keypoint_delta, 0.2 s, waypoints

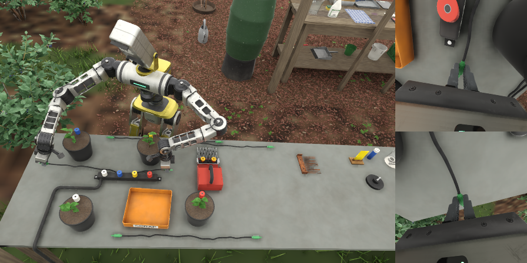R -709 1233 762, -32 95 -4, -2 -5 -100, 12. L -59 1247 766, 7 100 0, -2 0 100, 12. Base. Camera 1295, 7 76 64, 100 -9 0

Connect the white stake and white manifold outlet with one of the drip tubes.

R498451506523506478521505502 L493473492469500486469500510 B499500500
